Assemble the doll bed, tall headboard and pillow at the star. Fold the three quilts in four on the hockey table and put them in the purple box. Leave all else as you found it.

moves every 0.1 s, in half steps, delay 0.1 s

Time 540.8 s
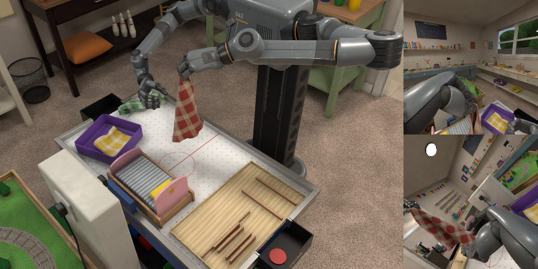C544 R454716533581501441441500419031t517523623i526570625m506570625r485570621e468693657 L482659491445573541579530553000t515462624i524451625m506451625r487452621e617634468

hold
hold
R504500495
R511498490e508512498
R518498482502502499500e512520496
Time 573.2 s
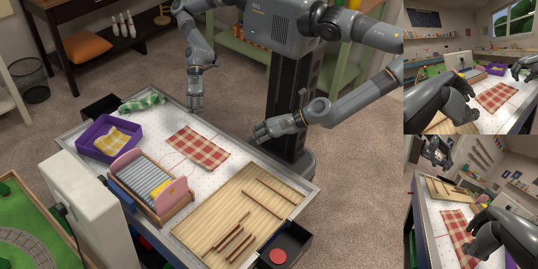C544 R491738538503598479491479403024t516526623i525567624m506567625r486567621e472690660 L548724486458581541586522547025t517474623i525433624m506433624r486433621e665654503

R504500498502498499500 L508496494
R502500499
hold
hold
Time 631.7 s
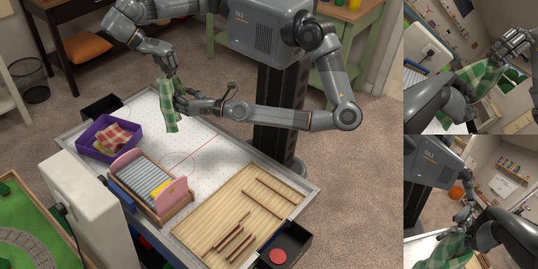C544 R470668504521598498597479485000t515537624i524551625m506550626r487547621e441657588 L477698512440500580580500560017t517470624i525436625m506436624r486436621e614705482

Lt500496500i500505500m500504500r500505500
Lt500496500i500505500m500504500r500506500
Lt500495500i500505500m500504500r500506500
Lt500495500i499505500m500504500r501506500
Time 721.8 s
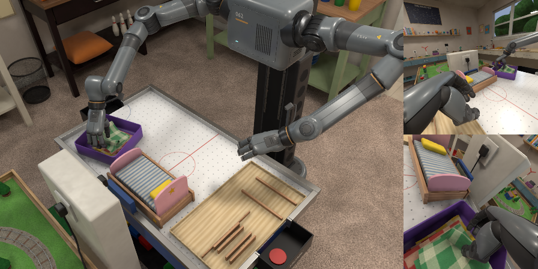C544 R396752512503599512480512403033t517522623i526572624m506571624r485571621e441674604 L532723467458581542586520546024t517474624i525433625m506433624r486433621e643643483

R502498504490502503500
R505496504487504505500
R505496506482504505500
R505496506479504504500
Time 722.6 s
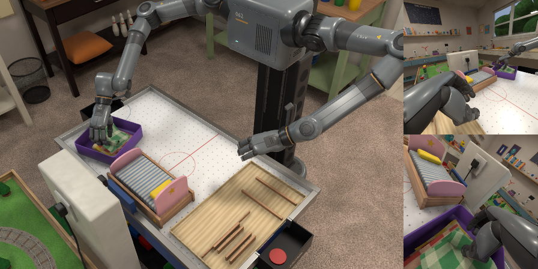C544 R398750513496599487475487404033t517522623i526572624m506571624r485571621e442675619 L532723467458581542586520546024t517474624i525433625m506433624r486433621e643643483

R507500505479504507500
R506502503479504507500
R506502503479506507500
R508504503479508507500
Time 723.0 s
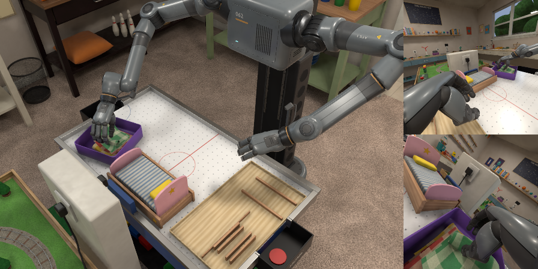C544 R399750514492596474473473408033t517522623i526572624m506571624r485571621e444680625 L532723467458581542586521546024t517474624i525433625m506433624r486433621e643643483

R506504503479508507500
R505504504479508507500
R504504503480508508500
R504506503481508507500
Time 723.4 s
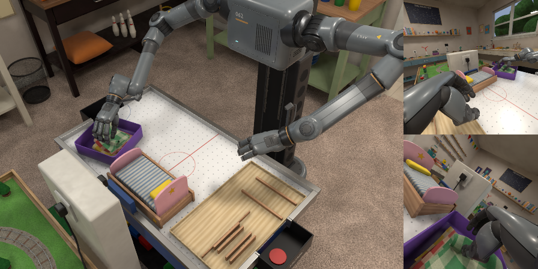C544 R401750514485589458469455416033t517522623i526572624m506571624r485571621e455698632 L532723467458581542586520546024t517474624i525433625m506433624r486433621e643643483

R501504497483506507500
R498502492487504505500
R495500487493502504500
R494500485495500503500
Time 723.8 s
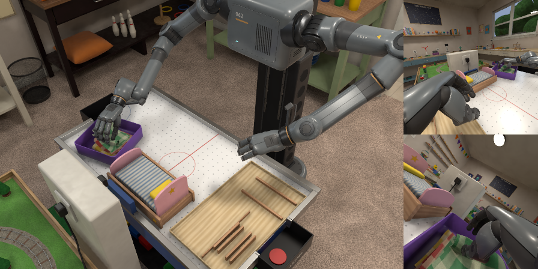C544 R401751513480584450468446422033t517522623i526572624m506571624r485571621e461705631 L532723467458581542586521546024t517474624i525433625m506433624r486433621e643643483

R492498484
R493500486496500502500
R493498486
R494500489
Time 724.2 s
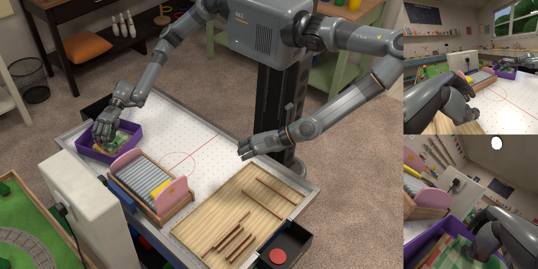C544 R399750510478582447469443424033t517522623i526572624m506571624r485571621e461707628 L532723467458581542586520546024t517474624i525433625m506433624r486433621e643643483

R496498493
R497500495498500501500
R498498496
hold
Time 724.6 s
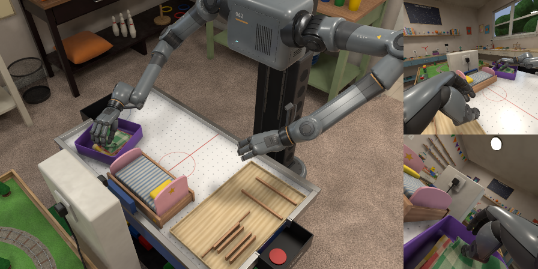C544 R398750508478582447469442424033t517522623i526572624m506571624r485571621e461707626 L532723467458581542586520546024t517474624i525433625m506433624r486433621e643643483

hold
hold
R498500496
R495498491
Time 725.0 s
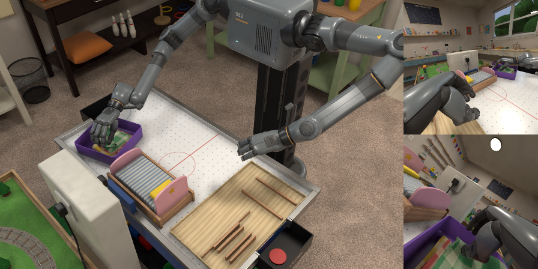C544 R398750508478581446469442425033t517522623i526572624m506571624r485571621e461707626 L532723467458581542586521546024t517474624i525433625m506433624r486433621e643643483

R494492489502502499500
R494488489504502498500
R496476493505500497500
R498468496505500497500
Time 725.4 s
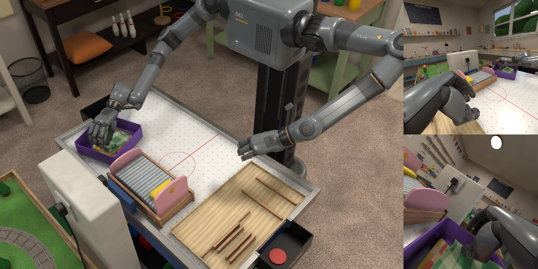C544 R397748505478582448468443424033t517522623i526572624m506571624r485571621e460707624 L532723467458581542586520546024t517474624i525433625m506433624r486433621e643643483

R499466498505500497500
R500464500507500496500
R500464500507500496500
R502464504507500496500
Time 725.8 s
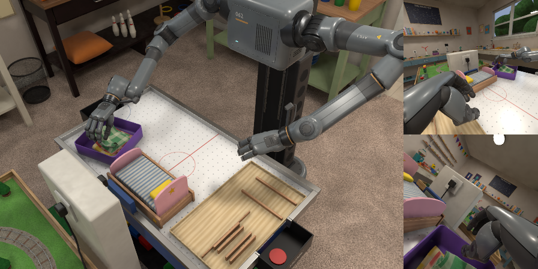C544 R397741505480585452467448421033t517522623i526572624m506571624r485571621e456701625 L532723467458581542586520546024t517474624i525433625m506433624r486433621e643643483

R503466510509500495500
R505468513509500495500
R507472517507500496500
R508474520508498498500
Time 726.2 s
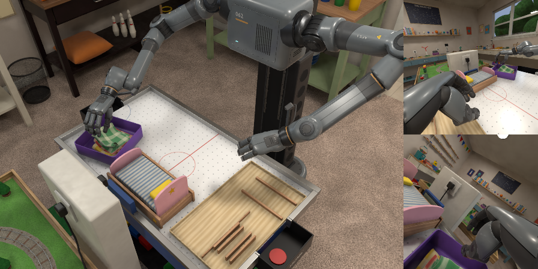C544 R398734508482589457465454418033t517522623i526572624m506571624r485571621e452694628 L532723467458581542586520546024t517474624i525433625m506433624r486433621e643643483

R508476525508498498500
R508478525505500497500e491462525
R509482527505500497500e493464526
R510482528505500497500
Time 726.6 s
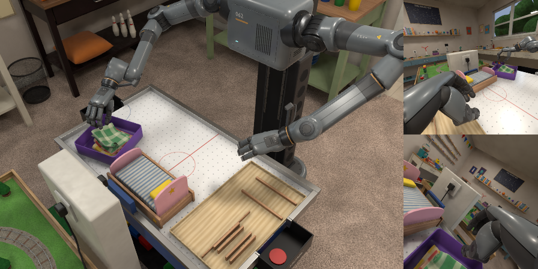C544 R399729513484591461465458416033t517522623i526572624m506571624r485571621e450687633 L532723467458581542586521546024t517474624i525433625m506433624r486433621e643643483

R510484528505500497500
R510486528505500497500
R511488530505500497500
R512490532505500497500
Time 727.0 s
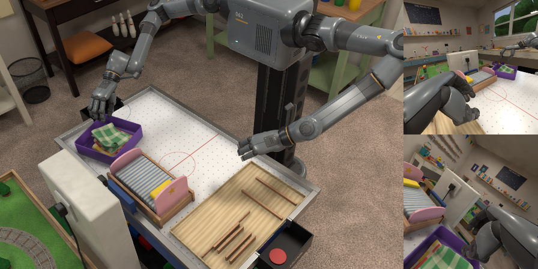C544 R402726519485593465464462415033t517522623i526572624m506571624r485571621e450681639 L532723467458581542586520546024t517474624i525433625m506433624r486433621e643643483

R511490530505500497500
R511492530505500497500
R511492530505500497500
R512494532
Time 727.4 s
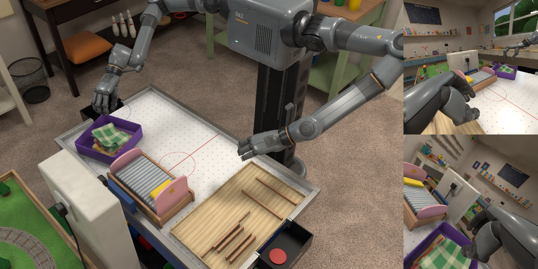C544 R404724526487594468463466413033t517522623i526572624m506571624r485571621e450674645 L532723467458581542586520546024t517474624i525433625m506433624r486433621e643643483

R514496531504498498500
R512496532505500497500
R509496527
R509498522504500498500
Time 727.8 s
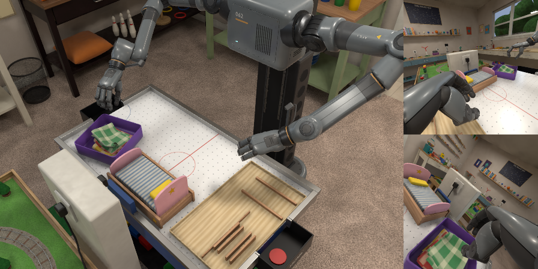C544 R407723534488595472463469412033t517522623i526572624m506571624r485571621e453666651 L532723467458581542586521546024t517474624i525433625m506433624r486433621e643643483

R507498517
R505500513
hold
hold
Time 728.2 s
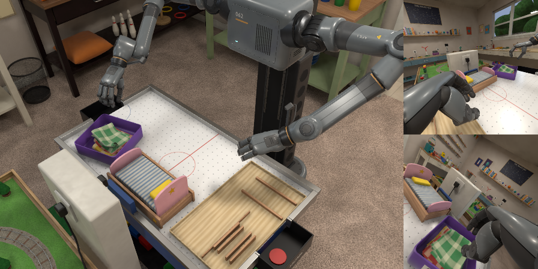C544 R408723536489595472463470412033t517522623i526572624m506571624r485571621e454663652 L532723467458581542586521546024t517474624i525433625m506433624r486433621e643643483

hold
R497502495504502498500
R493506490505502497500
R488510486509504495500
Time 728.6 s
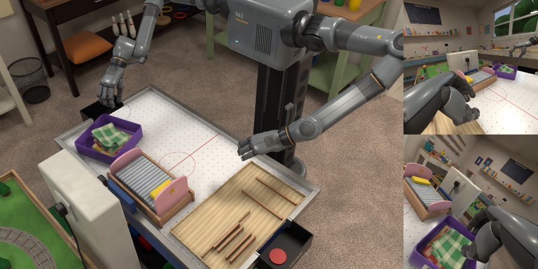C544 R407724536490596474462472412033t517522623i526572624m506571624r485571621e453664651 L532723467458581542586521546024t517474624i525433625m506433624r486433621e643643483

R487514480512506494500
R483516473514508493500
R483522471519510493500
R481526472520510492500
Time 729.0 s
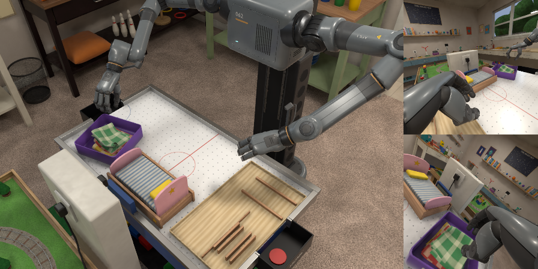C544 R404727531493598484457482412033t517522623i526572624m506571624r485571621e450668646 L532723467458581542586521546024t517474624i525433625m506433624r486433621e643643483

R481526472520510490500
R482528473518510491500
R483530475517510493500
R485532476515508494500
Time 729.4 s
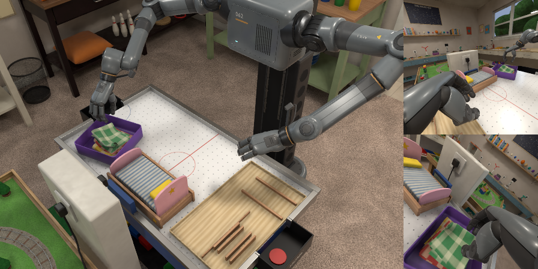C544 R401733526500600498449498414033t517522623i526572624m506571624r485571621e445674634 L532723467458581542586520546024t517474624i525433625m506433624r486433621e643643483

R487532480512506494500
R487528484508506494500
R490524489507504496500
R494520492505502497500
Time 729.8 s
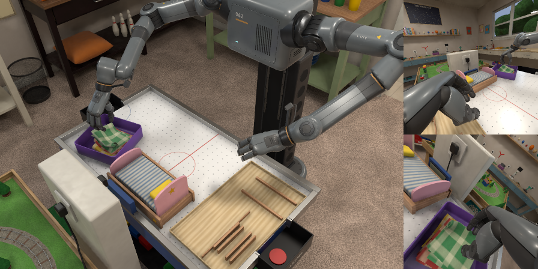C544 R398740522505600507445508417033t517522623i526572624m506571624r485571621e444679623 L532723467458581542586520546024t517474624i525433625m506433624r486433621e643643483

R496514493502502499500
hold
R498502501
hold
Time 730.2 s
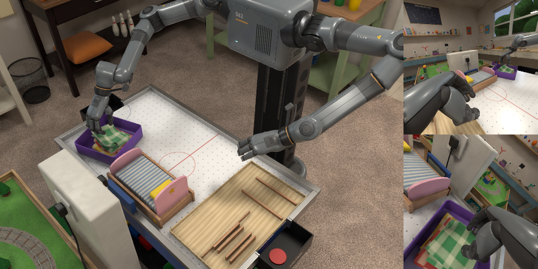C544 R397742521506600508445510417033t517522623i526572624m506571624r485571621e444680620 L532723467458581542586520546024t517474624i525433625m506433624r486433621e643643483

hold
R500500500
R500504500502500499500
R500510500
R500510500500500500500
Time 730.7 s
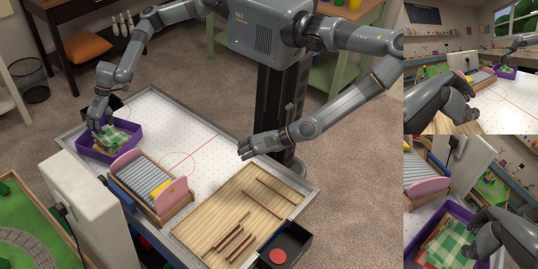C544 R397743521506599509445511417033t517522623i526572624m506571624r485571621e444681619 L532723467458581542586521546024t517474624i525433625m506433624r486433621e643643483

R502512499
R502512499
R500512500
R500510500
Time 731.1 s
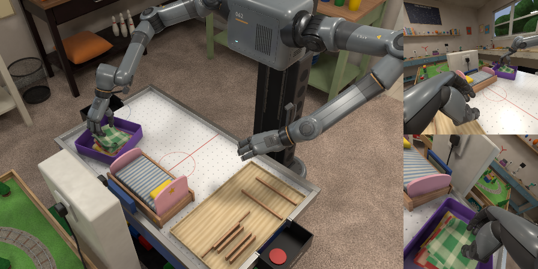C544 R397745521506599509445510417033t517522623i526572624m506571624r485571621e444682619 L532723467458581542586520546024t517474624i525433625m506433624r486433621e643643483

R501510502
R501512502
R500512500
R500512500
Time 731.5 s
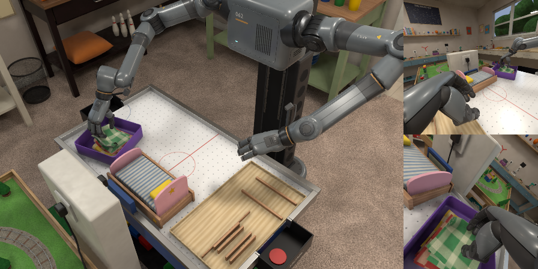C544 R397748521506599509445510417033t517522623i526572624m506571624r485571621e444683619 L532723467458581542586520546024t517474624i525433625m506433624r486433621e643643483

R500510500
R500510500
R500512500
R501512502
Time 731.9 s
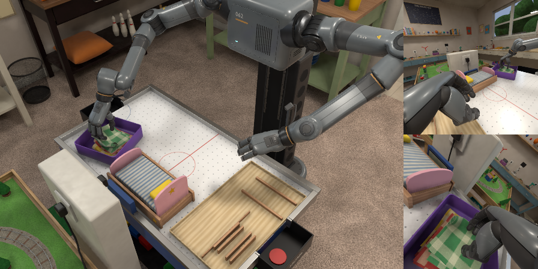C544 R397750521506599509445510417033t517522623i526572624m506571624r485571621e445684618 L532723467458581542586520546024t517474624i525433625m506433624r486433621e643643483

R501512502
R500512500
R500512500
R500512500
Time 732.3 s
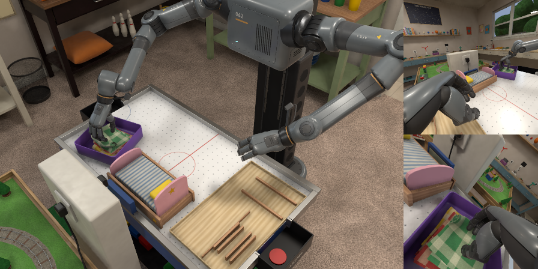C544 R397752521506599509445510417033t517522623i526572624m506571624r485571621e445685618 L532723467458581542586521546024t517474624i525433625m506433624r486433621e643643483

R500512500
R500512500
R500510500
R500512500
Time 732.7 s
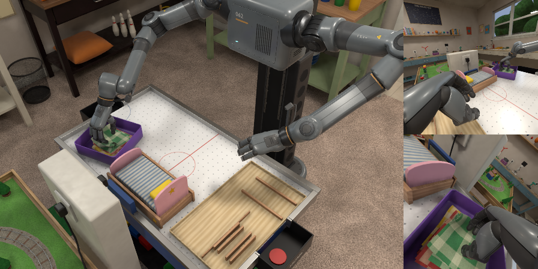C544 R397755521506599509445510417033t517522623i526572624m506571624r485571621e446686617 L532723467458581542586521546024t517474624i525433625m506433624r486433621e643643483

R500512500
hold
hold
hold
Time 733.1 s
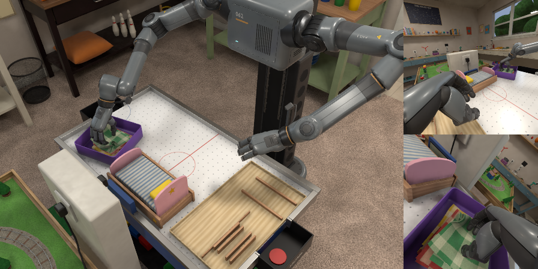C544 R397757521506599509445510417033t517522623i526571624m506571624r485571621e446687617 L532723467458581542586521546024t517474624i525433625m506433624r486433621e643643483

hold
Rr500501500
R500502500
R500504500
R500506500i500499501
R500508500
R500508500
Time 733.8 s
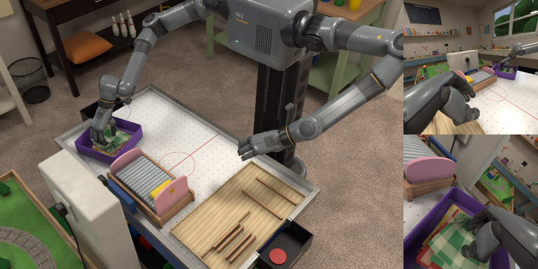C544 R397757521505599509445510417033t517522623i526571625m506571624r485571621e446687617 L532723467458581542586521546024t517474624i525433625m506433624r486433621e643643483

R498508501
R499508503i500501500
R501510502m500500501
Ri500502500
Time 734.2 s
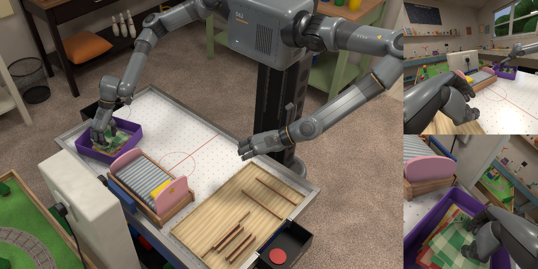C544 R397758521505600508445510417032t517522623i526570625m506571624r485571621e446688617 L532723467458581542586521546024t517474624i525433625m506433624r486433621e643643483

R499512503
R500500500
R500500500i500502500
Ri500502500m500501500
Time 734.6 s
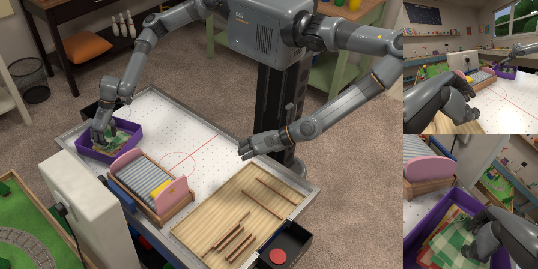C544 R397758521505600508445510417032t517522623i526570625m506571625r485571621e446688617 L532723467458581542586521546024t517474624i525433625m506433624r486433621e643643483

Ri500502500
hold
Ri500502500
Ri500502500m500501500
hold
R501498502
R501494502
R498488501
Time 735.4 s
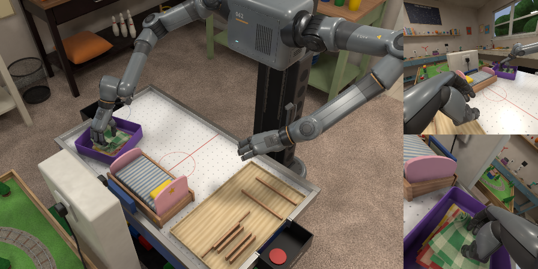C544 R398758521505599509445510417033t517522623i526571624m506571625r485572621e446688617 L532723467458581542586521546024t517474624i525433625m506433624r486433621e643643483

R498482501
R500476500i500500501
R502472499i500499500
R499470498m500499500
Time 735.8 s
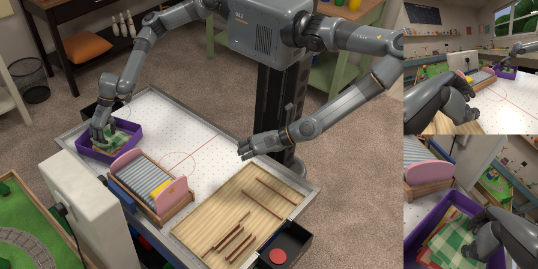C544 R397754522506599509445510417034t517522623i526573625m506572625r485572621e446686618 L532723467458581542586520546024t517474624i525433625m506433624r486433621e643643483

R499470498
R500470500r500499500
R502470499
R507474496
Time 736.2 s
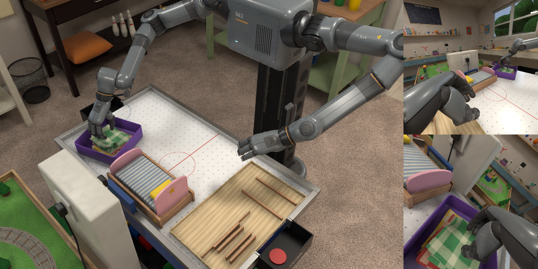C544 R397748521506599509445510417033t517522623i526571625m506571625r485572621e445684619 L532723467458581542586520546024t517474624i525433625m506433624r486433621e643643483

R511478492500502500500
R518484486
R520488483
R522490482
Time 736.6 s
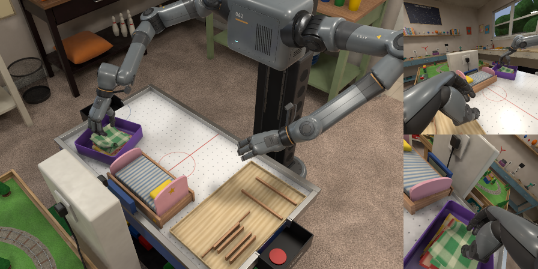C544 R400743519506599509444510418033t517522623i526571625m506571625r485571621e444682619 L532723467458581542586520546024t517474624i525433625m506433624r486433621e643643483

R522492482
R519496485
R517498489
R513498491
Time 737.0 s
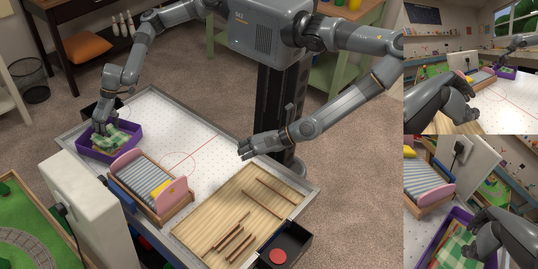C544 R404741516506599509444510418033t517522623i526571625m506571625r485571621e444683618 L532723467458581542586520546024t517474624i525433625m506433624r486433621e643643483

R510500493
hold
hold
hold
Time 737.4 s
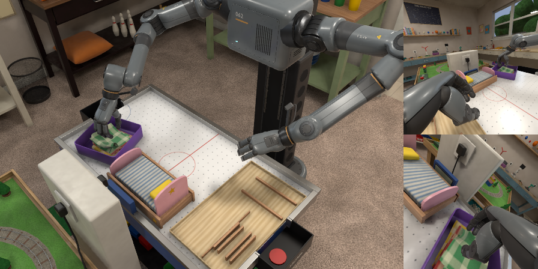C544 R406741514506599508444510418033t517522623i526571625m506571625r485571621e444683617 L532723467458581542586520546024t517474624i525433625m506433624r486433621e643643483

hold
R501502502
R504504503
R504506503
R504506503
R505508502
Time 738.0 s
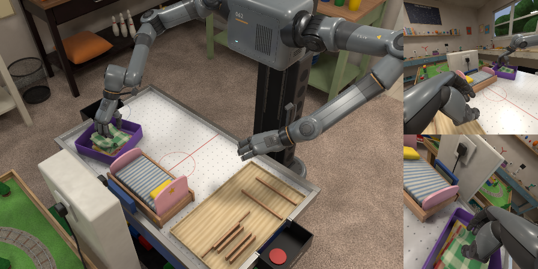C544 R407742515506599509444510418033t517522623i526571625m506571625r485571621e444684617 L532723467458581542586520546024t517474624i525433625m506433624r486433621e643643483

R506510503500498500500
R506510503
R505510502
R505510502
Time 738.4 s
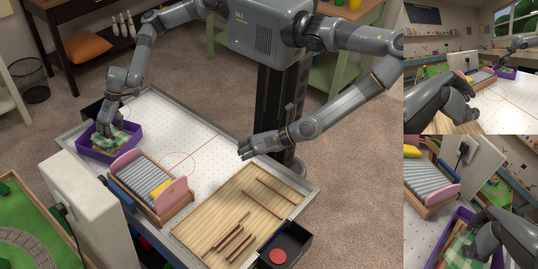C544 R408744516506599509444510417033t517522623i526571625m506571625r485571621e445684618 L532723467458581542586520546024t517474624i525433625m506433624r486433621e643643483

R504510503
R503510501
R502510499
R502510499
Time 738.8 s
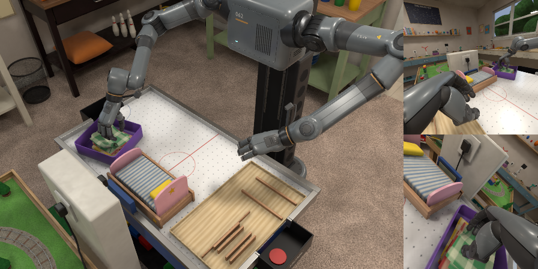C544 R409746516506599509445510417033t517522623i526571625m506571625r485571621e445685618 L532723467458581542586520546024t517474624i525433625m506433624r486433621e643643483

R499510498
R499512498
R499512498
R499512498
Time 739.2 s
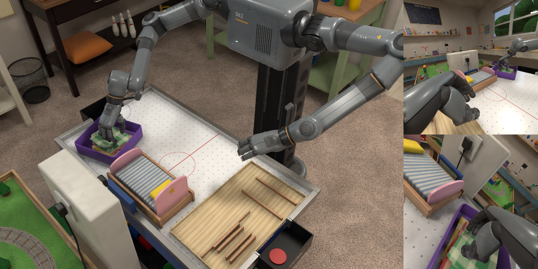C544 R409749515506599509444510417033t517522623i526571625m506571625r485571621e446686618 L532723467458581542586520546024t517474624i525433625m506433624r486433621e643643483

R498510496
R498510496
R498510496
R498512496
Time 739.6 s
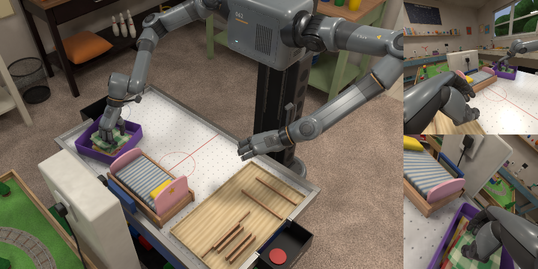C544 R408751515506599509445510417033t517522623i526571625m506571625r485571621e446688617 L532723467458581542586520546024t517474624i525433625m506433624r486433621e643643483

R498512496
R499510498
R499510498
R499510498
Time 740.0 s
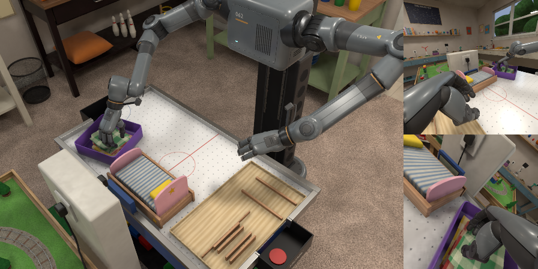C544 R408754514506599509445510417033t517522623i526571625m506571625r485571621e446689615 L532723467458581542586520546024t517474624i525433625m506433624r486433621e643643483

R499512498
R499512498e499498498
R500512500
R500510500
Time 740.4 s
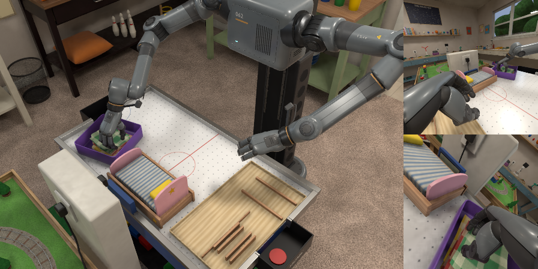C544 R408756514506599509444510417033t517522623i526571625m506571625r485571621e447689614 L532723467458581542586520546024t517474624i525433625m506433624r486433621e643643483

R500510500m500501500
R500510500
R501508502
R500500500
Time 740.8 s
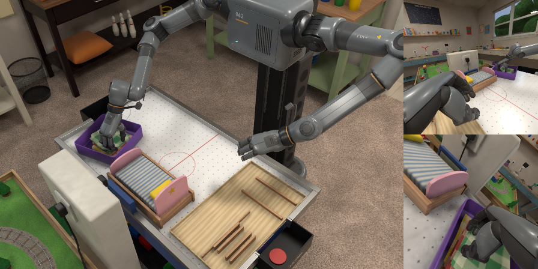C544 R408758513505600508444510417033t517522623i526571625m506570624r485571621e447690614 L532723467458581542586521546024t517474624i525433625m506433624r486433621e643643483

hold
hold
Rm500502501
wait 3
R501496502
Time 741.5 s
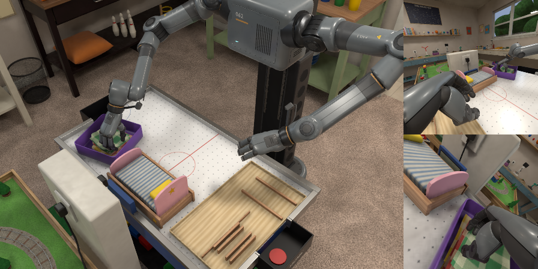C544 R408758514505599509444510417033t517522623i526571625m506571624r485571621e447690614 L532723467458581542586521546024t517474624i525433625m506433624r486433621e643643483

R501490502497500499500m500502501
R500482500
R500474500498500501500
R498466501497500504500m500499500
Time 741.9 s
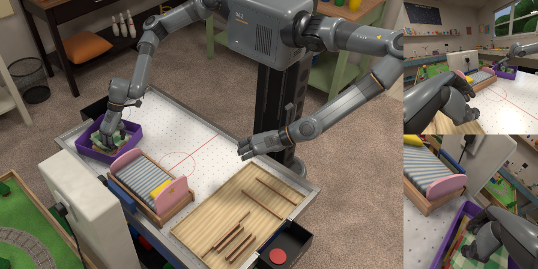C544 R408755514506600507444509417034t517522623i526571625m506572625r485571621e447689615 L532723467458581542586520546024t517474624i525433625m506433624r486433621e643643483

R501460502
R501458502496500502500m500499499
R501458502495500503500
R503460505493498504500
